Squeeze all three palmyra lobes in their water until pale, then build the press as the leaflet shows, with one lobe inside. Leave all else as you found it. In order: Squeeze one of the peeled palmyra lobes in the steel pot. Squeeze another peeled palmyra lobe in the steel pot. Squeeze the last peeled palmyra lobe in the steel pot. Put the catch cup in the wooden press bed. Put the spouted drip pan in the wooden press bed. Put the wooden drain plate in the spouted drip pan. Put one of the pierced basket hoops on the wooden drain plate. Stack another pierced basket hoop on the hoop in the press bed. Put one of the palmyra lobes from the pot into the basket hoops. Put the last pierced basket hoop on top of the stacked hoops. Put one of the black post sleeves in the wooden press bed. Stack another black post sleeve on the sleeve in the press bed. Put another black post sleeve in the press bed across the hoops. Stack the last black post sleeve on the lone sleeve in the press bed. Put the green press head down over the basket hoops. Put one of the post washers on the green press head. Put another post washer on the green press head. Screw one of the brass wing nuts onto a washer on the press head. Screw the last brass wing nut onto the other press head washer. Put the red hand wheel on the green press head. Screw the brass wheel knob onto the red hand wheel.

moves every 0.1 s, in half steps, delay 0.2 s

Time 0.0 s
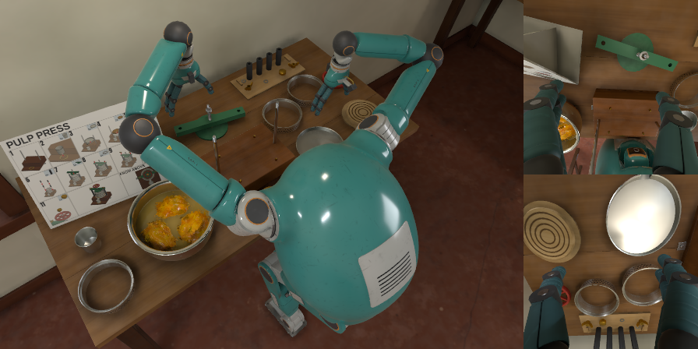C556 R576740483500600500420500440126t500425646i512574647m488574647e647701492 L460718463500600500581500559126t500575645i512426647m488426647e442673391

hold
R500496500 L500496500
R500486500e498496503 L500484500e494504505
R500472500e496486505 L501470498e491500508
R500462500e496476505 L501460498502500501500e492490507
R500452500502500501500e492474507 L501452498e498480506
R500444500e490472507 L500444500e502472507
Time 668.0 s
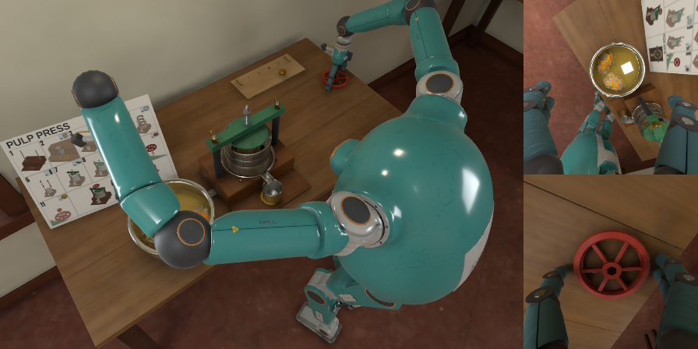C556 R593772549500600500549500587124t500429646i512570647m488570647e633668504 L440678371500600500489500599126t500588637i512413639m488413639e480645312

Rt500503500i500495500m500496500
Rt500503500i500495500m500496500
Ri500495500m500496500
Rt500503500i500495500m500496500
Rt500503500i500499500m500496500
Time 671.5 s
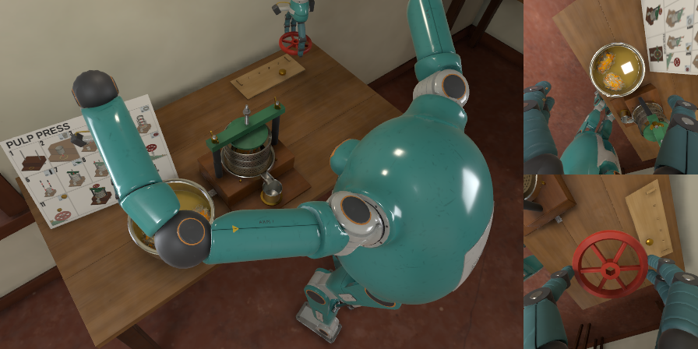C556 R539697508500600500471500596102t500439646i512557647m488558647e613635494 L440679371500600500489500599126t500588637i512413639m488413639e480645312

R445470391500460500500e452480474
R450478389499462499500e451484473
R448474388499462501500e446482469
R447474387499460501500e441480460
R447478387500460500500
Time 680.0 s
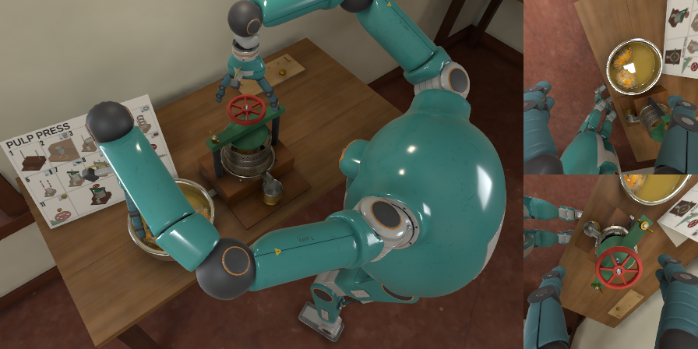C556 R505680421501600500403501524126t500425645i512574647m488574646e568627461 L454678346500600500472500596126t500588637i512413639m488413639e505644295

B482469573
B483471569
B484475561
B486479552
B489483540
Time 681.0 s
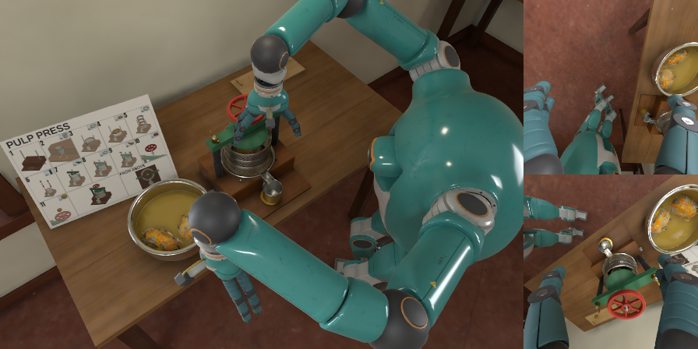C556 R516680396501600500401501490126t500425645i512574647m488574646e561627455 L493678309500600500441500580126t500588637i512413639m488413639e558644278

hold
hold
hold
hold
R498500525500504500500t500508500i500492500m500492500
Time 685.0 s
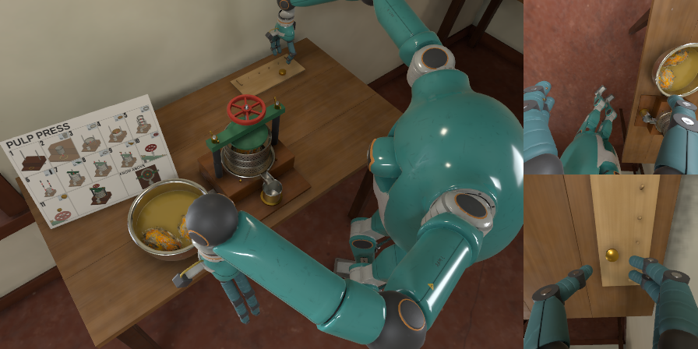C556 R539751555500600500441500581052t500465646i512534647m488534646e600662524 L493678309500600500441500581126t500588637i512413639m488413639e557644278

hold
hold
R500526500502502500500t500503500i500497500m500497500
R502554500t500505499i500496500e484518496
R502566500t500502500i500498500
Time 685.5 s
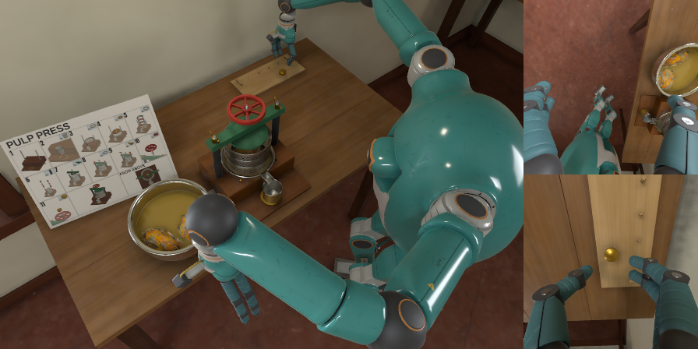C556 R539754555500600500441500581051t500465646i512533647m488533646e599664524 L493678309500600500441500581126t500588637i512413639m488413639e557644278

R500558500500500502500t500506499i500495499m500496499
R500548500t500499500i500500499m500499500
R500534500t500499500i500501500
R500520500i500502501
Rm500501500
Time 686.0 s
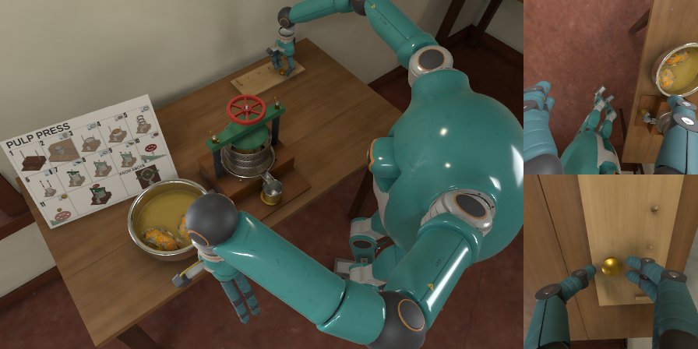C556 R539768555500600500441500581044t500469645i512530646m488530646e595671523 L493678309500600500441500581126t500588637i512413639m488413639e557645278

hold
hold
Rt500504500i500494499m500495500
Rm500495500
Rt500504500i500495500
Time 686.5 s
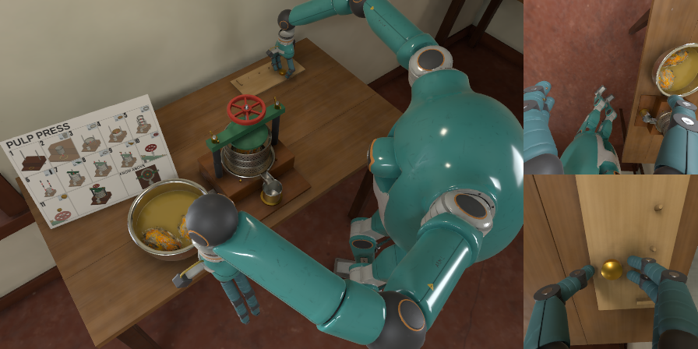C556 R539769555500600501441499581045t500469645i512531647m488530646e595671523 L493678309500600500441500581126t500588637i512413639m488413639e557645278

Rt500504500i500495500m500495500
Rt500504500m500496500
Rt500504500i500495500m500496500
Rt500504500i500495500m500496500
Rt500504500m500496500
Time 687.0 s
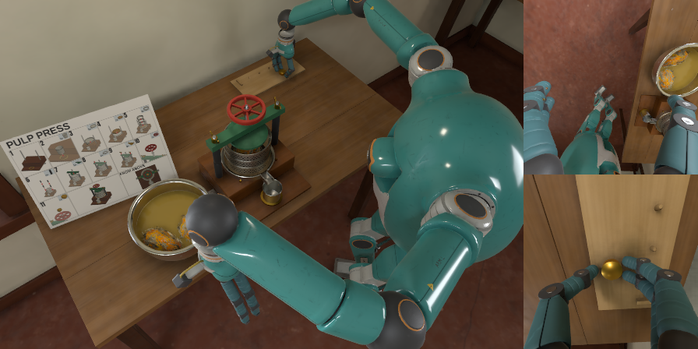C556 R539769555500600501441499581031t500475645i512523646m488523646e595671523 L493678309500600500441500581126t500588637i512413639m488413639e557645278

Rt500504500i500495500m500496500
Rt500504500i500495500m500496500
Rt500499500i500495500m500501500
Rt500503499i500498499m500498499
Rt500508497i500495498m500494498
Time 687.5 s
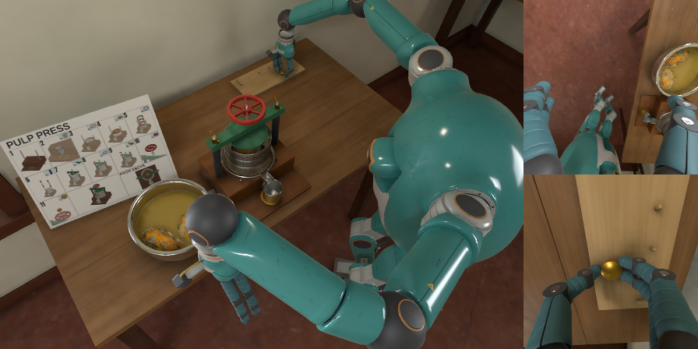C556 R539769555500600501441499581024t500478646i512518647m488520647e595671523 L493678309500600500441500581126t500588637i512413639m488413639e557645278

Rt500511497m500493498
Rt500508498m500495499
Rt500508497i500495498m500494498
Ri500494498m500493498
Rt500509497i500493498m500492498
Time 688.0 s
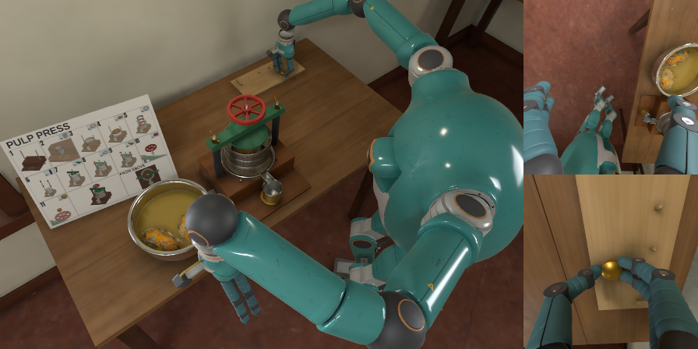C556 R539769555500600501441499581022t500480645i512518646m488520646e595671523 L493678309500600500441500581126t500588637i512413639m488413639e557645278

hold
R500484498
R500460498t500510497i500493498m500491498
R492440492500492500500
R484434477500478500500i500492497m500491497
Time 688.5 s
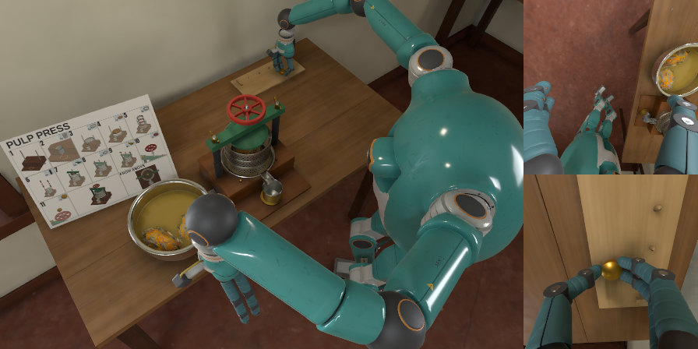C556 R539765554500600501441499581022t500480645i512517646m488520646e596669523 L493678309500600500441500581126t500588637i512413639m488413639e557645278

R471428460500460500500t500512496i500491497m500490497e503458495
R457418445500444500500
R450410434500436498500
R451412430500434498500
R449410430500434500500
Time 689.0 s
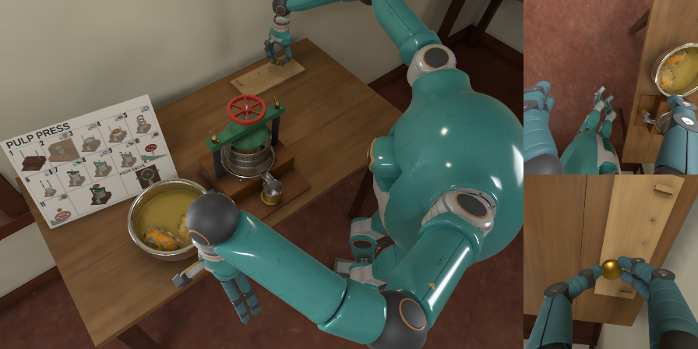C556 R530745543500600500415499552021t500480645i512517646m488519647e597659522 L493678309500600500441500581126t500588637i512413639m488413639e557644278

R450410432500434500500
R449410430500434498500e467470475
R449410430500434500500e464468472
R449410430500434500500e461470469
R452412432500434500500e458472465
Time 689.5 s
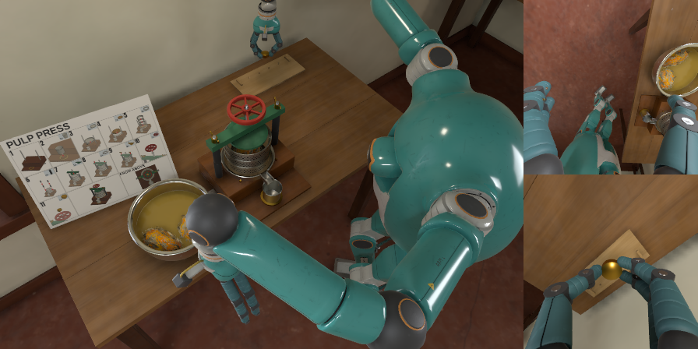C556 R517720524500600501400500493021t500480645i512517646m488519647e591651517 L493678309500600500441500581126t500588637i512413639m488413639e557644278

R455422429500434498500
R460426424500434500500
R467438420500432500500
R475448420500432500500
R481458418498434500500e476482469
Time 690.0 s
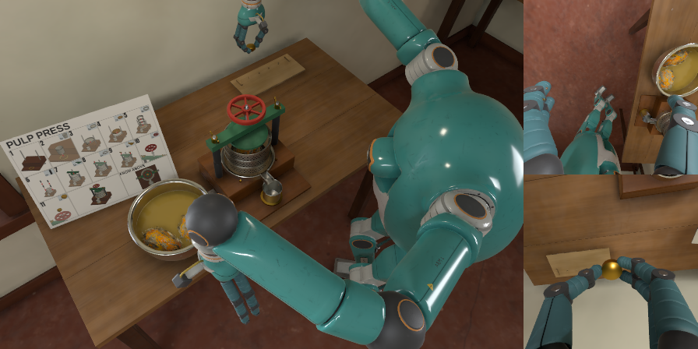C556 R505699505500600501423500436021t500480645i512517646m488519647e580644507 L493678309500600500441500581126t500588637i512413639m488413639e557645278

R484466415498434500500e477480469
R488472412500434500500
R493482409500434500500
R493478409498434500500
R495482408500434500500
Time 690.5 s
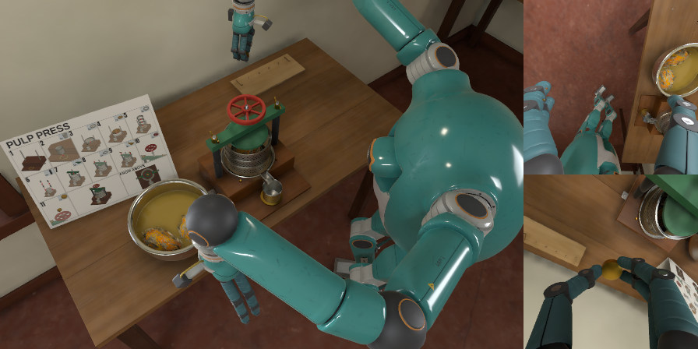C556 R501691481500600500475500403021t500480645i512517646m488519647e574641499 L493678309500600500441500581126t500588637i512413639m488413639e557644278

R497484408500434500500m500489496e476488463
R497482406498432500500e479484460
R495482408498434500500
R495482408498434500500
R496482410498434500500
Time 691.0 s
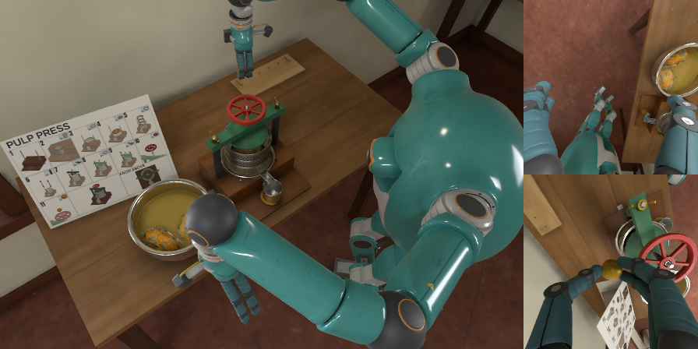C556 R500686457500600500537500407021t500480645i512517646m488519646e567638489 L493678309500600500441500581126t500588637i512413639m488413639e557644278

R497482408500434500500
R496484412500438502500
R496484420500442502500e480494445
R496488437498452500500e484494453
R498492453498466500500
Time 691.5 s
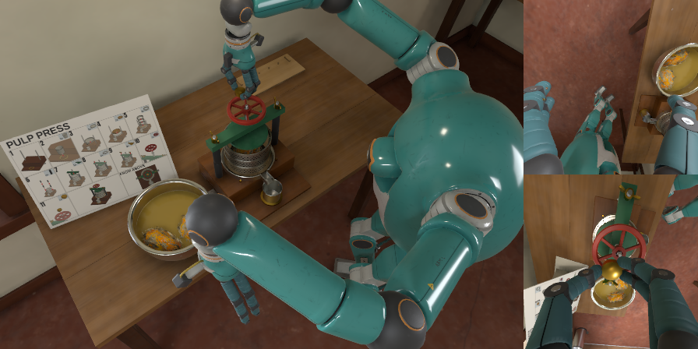C556 R499681433500600500582500443021t500480645i512517646m488519646e560638475 L493678309500600500441500581126t500588637i512413639m488413639e557644278

R499496471500478500500
R499494488
hold
hold
R509510520
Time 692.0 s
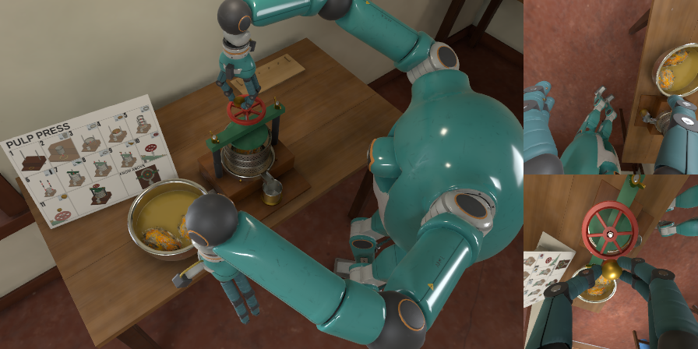C556 R499680426500600500591500459021t500480645i512517646m488519646e558637469 L493678309500600500441500581126t500588637i512413639m488413639e557644278

R518520537
R519524543
R518524537
R512526524
R507528511e507506519
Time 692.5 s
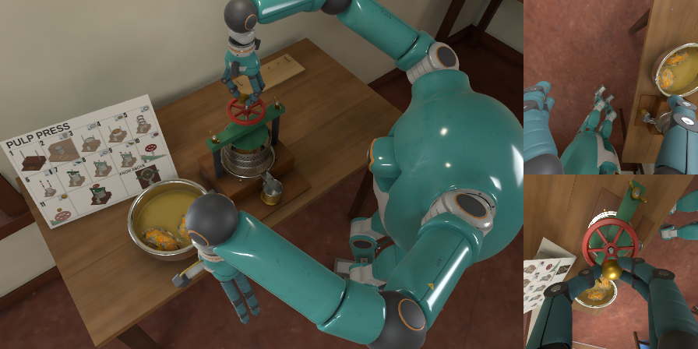C556 R503685434500600500591500459021t500480645i512517646m488519646e561639479 L493678309500600500441500581126t500588637i512413639m488413639e557644278

R501518504
hold
R500500500
hold
hold
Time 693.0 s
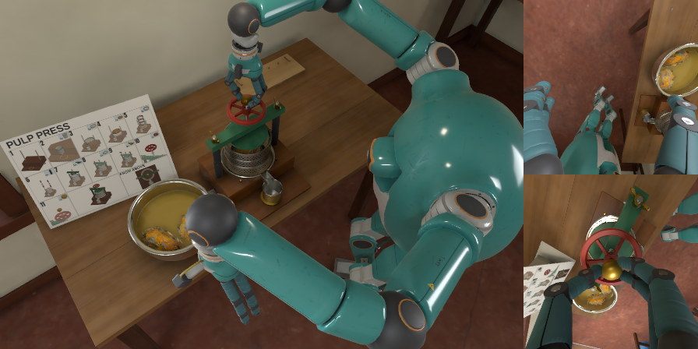C556 R503689435500600500591499459021t500480645i512517646m488519646e562640481 L493678309500600500441500581126t500588637i512413639m488413639e557644278

hold
R500502500
R500506498500500502500
R500508498
R500510500
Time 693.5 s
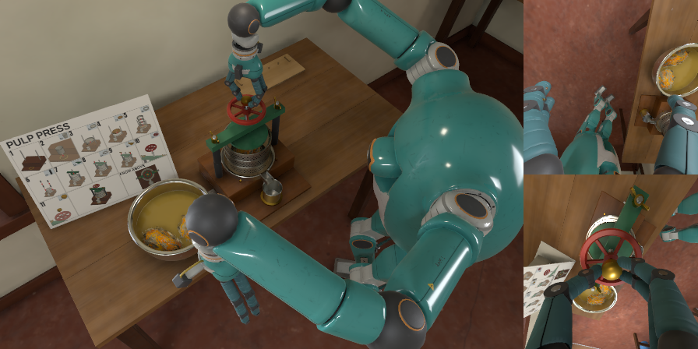C556 R503689435500600500591500459021t500480645i512517646m488519646e561640482 L493678309500600500441500581126t500588637i512413639m488413639e557644278

R500510500
R500510500
R500510500
R500510500
R500500500
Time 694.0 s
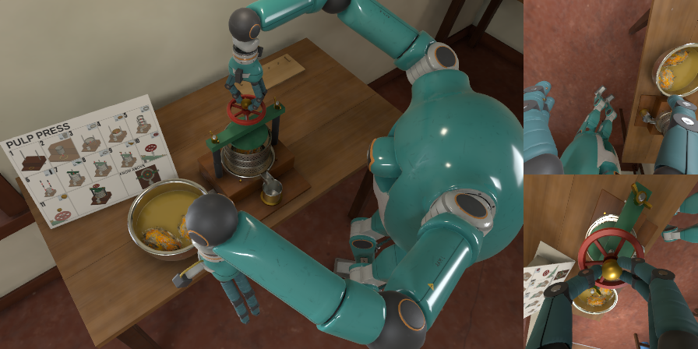C556 R504692435500600500591500459021t500480645i512517646m488519646e561641482 L493678309500600500441500581126t500588637i512413639m488413639e557644278

hold
hold
hold
hold
hold
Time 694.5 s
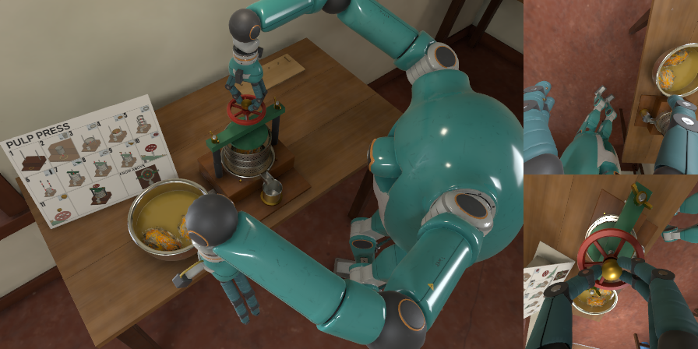C556 R504692435500600500591500459021t500480645i512517646m488519646e561642482 L493678309500600500441500581126t500588637i512413639m488413639e557644278

hold
R498500500
R498502500
hold
hold
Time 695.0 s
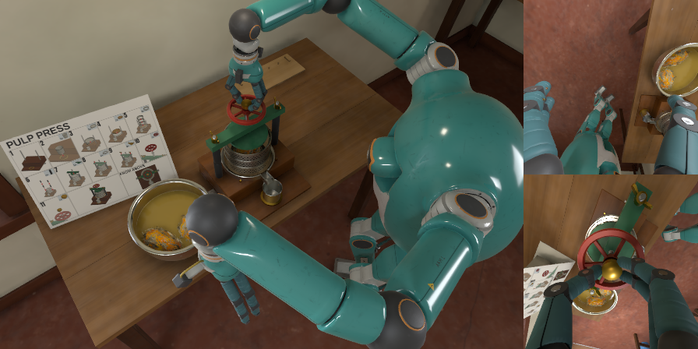C556 R504692435500600500591500459021t500480645i512517646m488519646e561642482 L493678309500600500441500581126t500588637i512413639m488413639e557644278

hold
R498504500
hold
hold
R500504498502544500500
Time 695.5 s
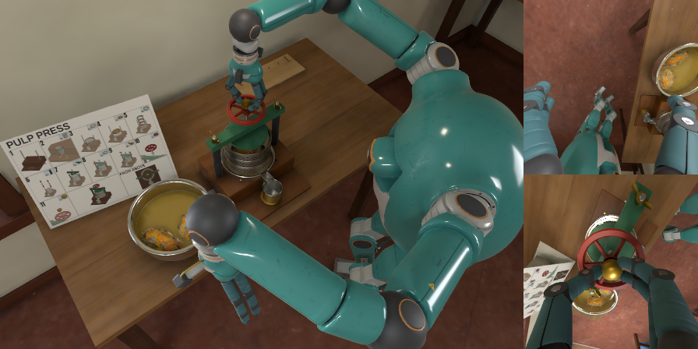C556 R504692435500600500591500459021t500480645i512517646m488519646e561642482 L493678309500600500441500581126t500588637i512413639m488413639e557644278

R500504498502590500500
R500504498500610500500e503486495
R500502498500612500500
R497502497500612498500e506482492
R497504497500612498500
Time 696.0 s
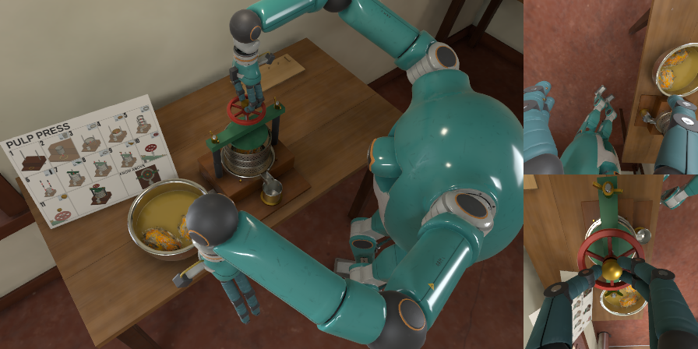C556 R504692435500600501542501409021t500480645i512517646m488519646e562639482 L493678309500600500441500581126t500588637i512413639m488413639e557644278

R497502497500612500500
R497504497500612500500e501484489
R495504495500610498500
R495502497500612498500i500493498e503484489
R495502497500612500500
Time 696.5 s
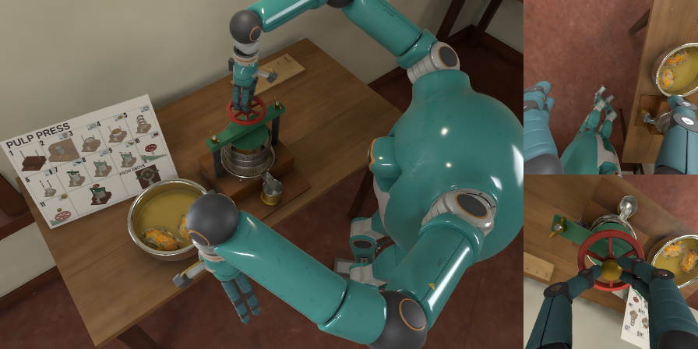C556 R504692435500600500445501417021t500479645i512516646m488518646e563635479 L493678309500600500441500581126t500588637i512413639m488413639e557644278

R495502497500612500500e503482487
R495504497500610500500
R495502497500610500500e502482485
R496502499500610498500
R496502499500612500500e505480486
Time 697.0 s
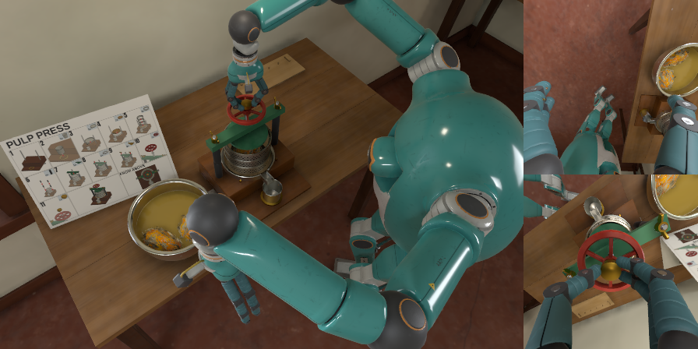C556 R504692434501600500400501503021t500479645i512515646m488518646e565631477 L493678309500600500441500581126t500588637i512413639m488413639e557644278

R496502499500612500500
R495504497500612500500i500495498m500491497e506480484
R495504497500610500500t500514495
R496502499500612500500e508480482 Le498498500
R498504499498612499500
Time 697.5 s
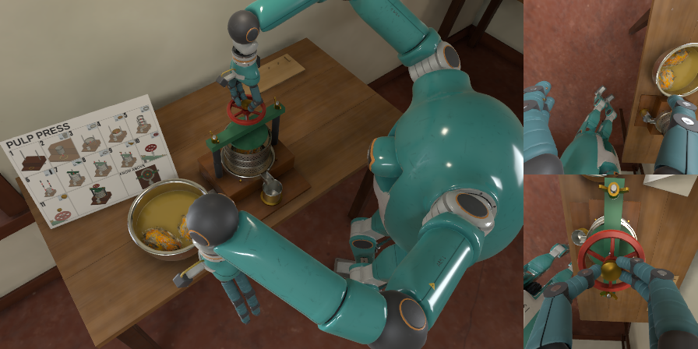C556 R503692435500600500450500586021t500479645i512516646m488519646e566626473 L493678309499600500441500581126t500588637i512413639m488413639e558644278

R498502499500612498500e504492493
R498502499500610500500
R498504499500604500500
R498502499500568500500
hold
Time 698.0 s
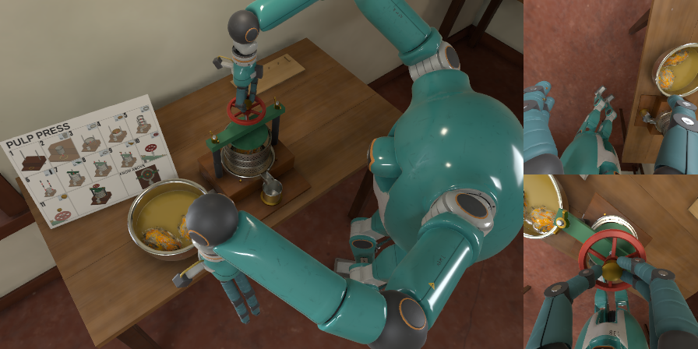C556 R503693435500600500545500589021t500481645i512517646m488520646e568622470 L493678309500600500441500581126t500588637i512413639m488413639e558644278

hold
hold
R499502494498498500500t500506498i500496499m500494498
R499502490498488500500t500501500i500499500m500499500
R499502490500450500500t500498500i500501500m500501500
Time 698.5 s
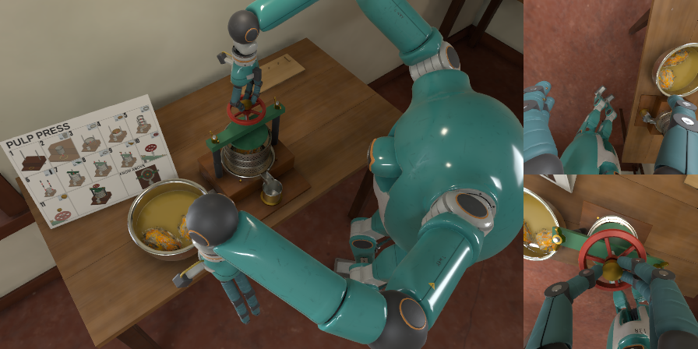C556 R503693435500600500554500584021t500481645i512517646m488521646e568622470 L493678309500600500441500581126t500588637i512413639m488413639e558644278

R502504491500410500500t500497500i500502500m500502500e495514512
R501502496498390500500t500496500i500501499m500502500e492518517
R501500498498384500500
R502500500499384502500e492518517
R502502501500386502500
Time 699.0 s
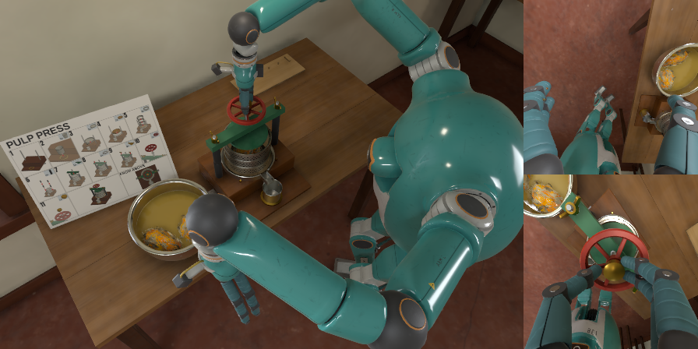C556 R503693434500600500480500598029t500477645i512522646m488525646e566626473 L493678308500600500441500581126t500588637i512413639m488413639e558644278

R502500501500386502500
R502498501500384500500t500499500i500502500m500499500e495516512
R503500503500384500500
R501500504500384500500t500499500i500502501
R500504506500386500500t500499500e495518512
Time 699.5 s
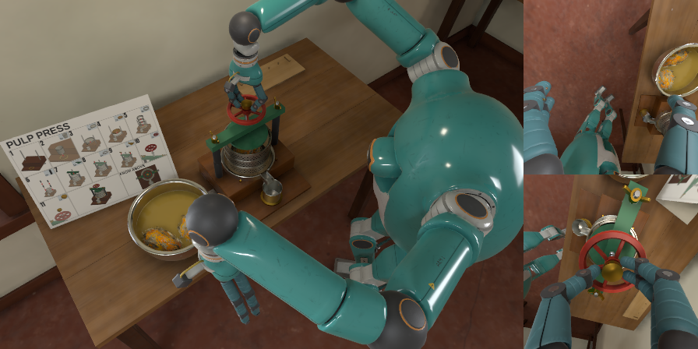C556 R504692434500600500405500530030t500476645i512522646m488524646e565631477 L493678309500600500441500581126t500588637i512413639m488413639e558644278

R499502504500386500500
R500500500500384502500
R499500502500386502500e492520508
R497500503500386500500
R497500503500386500500e498514507
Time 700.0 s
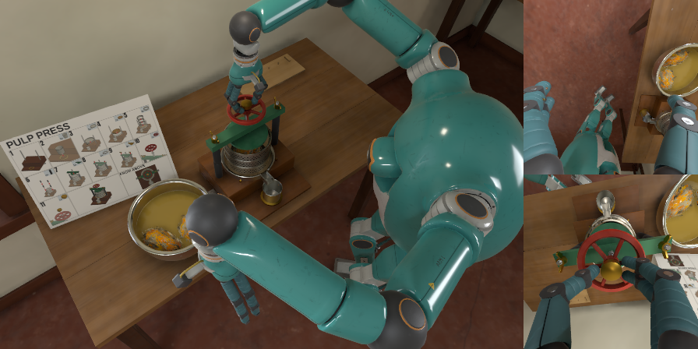C556 R504693435500600501427500432031t500475645i512524647m488524646e563636480 L493678309500600500441500581126t500588637i512413639m488413639e558644278

R498502500500384500500
R498500500500386500500
R498500500500384500500e497514505
R496500501499386502500
R498500499499384502500
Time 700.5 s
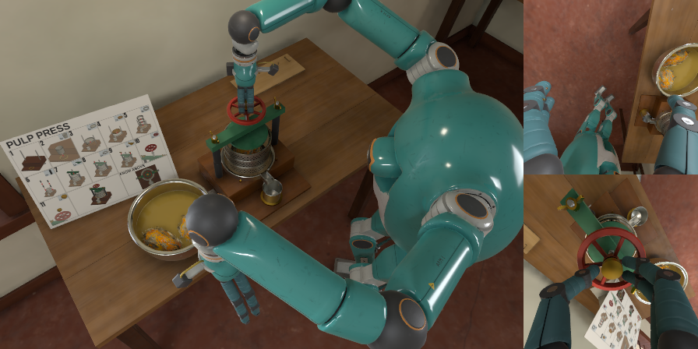C556 R503693435500600501524501403031t500475645i512524647m488524646e561640482 L493678309500600500441500581126t500588637i512413639m488413639e558644278

R498502499500386500500e494514500
R497500497500386500500
R500500498500386502500e496510501
R500502498500384502500
R500500498500392502500
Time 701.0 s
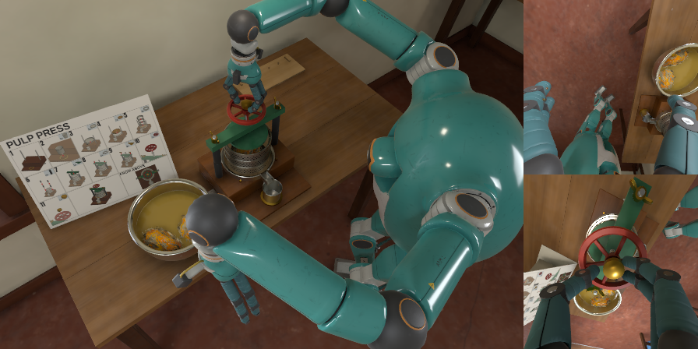C556 R503693435500600500596500474032t500475645i512524647m488524646e560644482 L493678308500600500441500581126t500588637i512413639m488413639e558644278

R500502498500432500500e498506499
R500500500500476500500
hold
hold
hold
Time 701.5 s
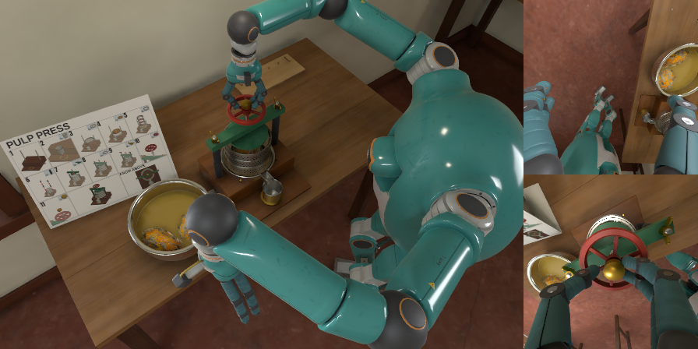C556 R503693434500600500597500525032t500475645i512524647m488524646e559646482 L493678309500600500441500581126t500588637i512413639m488413639e558644278

hold
R500500498500502500500t500504500i500494499m500495500
R500500500500504500500
R500500500500506500500t500504500i500495500m500499500
R498500500500512500500t500504500i500501500m500501500
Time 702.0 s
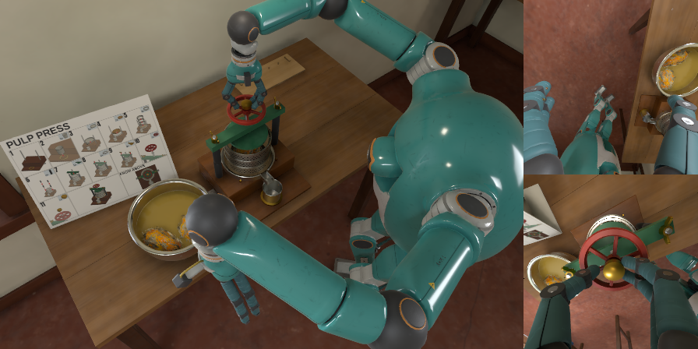C556 R503693434500600500597500523027t500478645i512522647m488522647e559646482 L493678309500600500441500581126t500588637i512413639m488413639e558644278

R498500500500550500500t500504501i500501500
R498500500500592500500t500504501e504488499
R499500502500610500500t500505500
R500500502500614498500t500503498i500494498m500495498
R500500502500614498500t500507496i500490497m500491497e506486499
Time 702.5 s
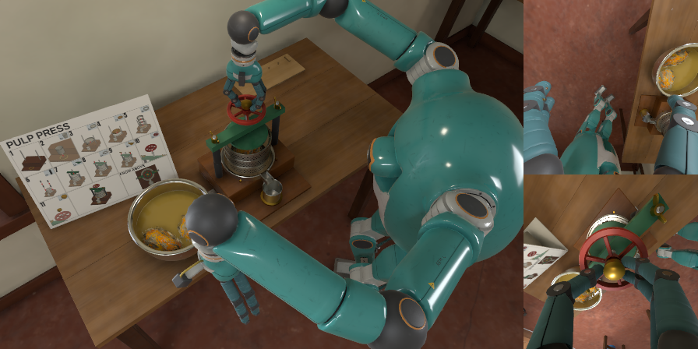C556 R502693435499600500594501467024t500483646i512523647m488524647e560644482 L493678309500600500441500581126t500588637i512413639m488413639e557644278

R502500501500616498500t500511495i500487496m500488497
R502498501500616500500m500491497e506482499
R500498502500616500500m500491498
R502498500500616500500t500510496i500490497m500493498e505484497
R502498500500616498500t500512495i500489497m500492498
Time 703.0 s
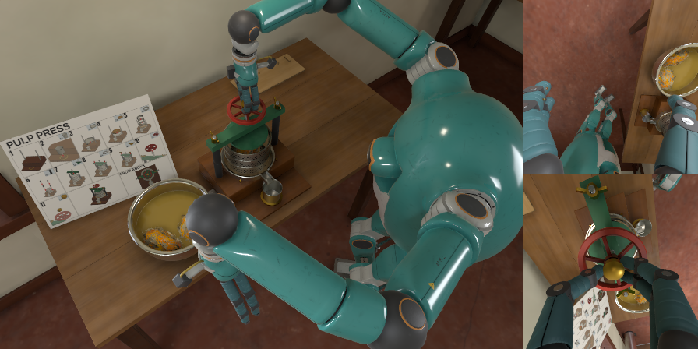C556 R503693436500600500517500401021t500483645i512521646m488521646e562640482 L493678309500600500441500581126t500588637i512413639m488413639e557644278

R502498500500614498500e504480491
R501498498500614500500m500493498
R501498498502614500500e509480494
R500498498500616498500
R499498496500616498500t500510496i500492498m500495499e507478488
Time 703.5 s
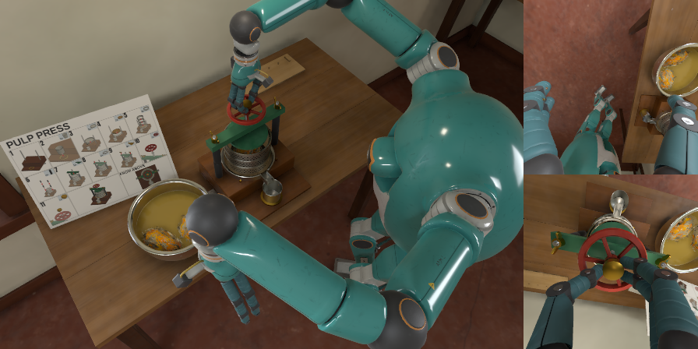C556 R504693435500600501423501437021t500483645i512520646m488520646e563636481 L493678309500600500441500581126t500588637i512413639m488413639e557644278

R499498496500616500500t500509497i500493498m500496499
R499500494500616500500t500511496i500492498m500495499
R499500494500616500500t500513495i500491497m500494498e505482488
R497498495500616500500m500493498
R497498495500614498500e504480484
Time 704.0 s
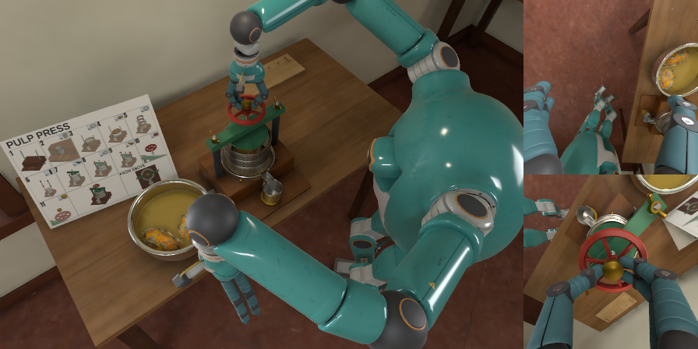C556 R504693435500600500407500538021t500482645i512520647m488520646e565631478 L493678309500600500441500581126t500588637i512413639m488413639e557644278

R497500495500614498500i500491497
R495500495500616500500e505478480
R495498495500616500500 Le498504500
R495500495500614500500e509478479
R495500495500616498500
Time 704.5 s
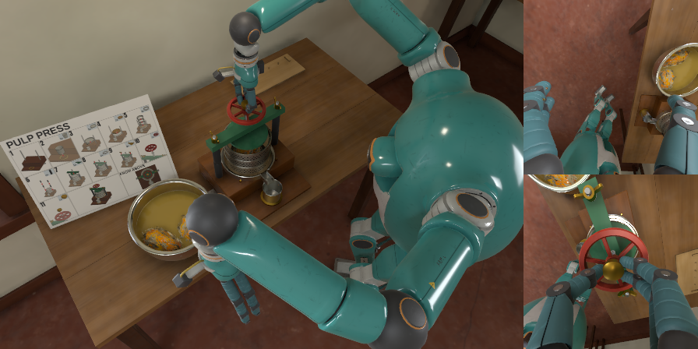C556 R504693434500600500487500599021t500483645i512521647m488521646e567625474 L493678309499600500441499581126t500588637i512413639m488413639e558644278

R495498497500608498500
R497500497500568500500e504486483
R497500497500526500500i500488496
hold
R499500496
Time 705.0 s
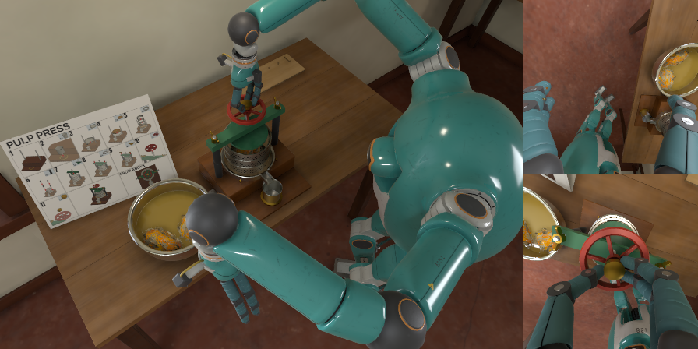C556 R503693434500600500557500582021t500484645i512522647m488522646e568622469 L493678309500600500441500581126t500588637i512413639m488413639e557644278

Rt500508496i500491497m500493498
R499500496498496500500t500503499i500497499m500498499
R497500497499486502500t500499500i500501500m500501500
R499500496500448502500t500498500i500502500m500502500
R501500496500408500500t500496500i500502500m500503500
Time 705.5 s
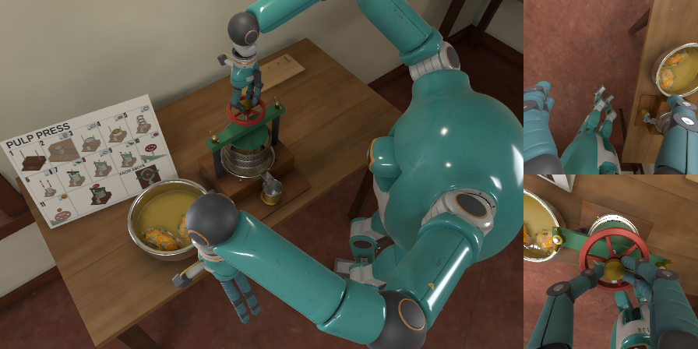C556 R503693434500600500555501584023t500483645i512523647m488523646e568622470 L493678309500600500441500581126t500588637i512413639m488413639e557644278

R502500500500386500500t500496500i500502500e490520517
R500500502500380500500m500502500
R502500501500382502500i500499500e492518517
R502502501499384502500i500498500
R503500503500384500500t500497500m500499500
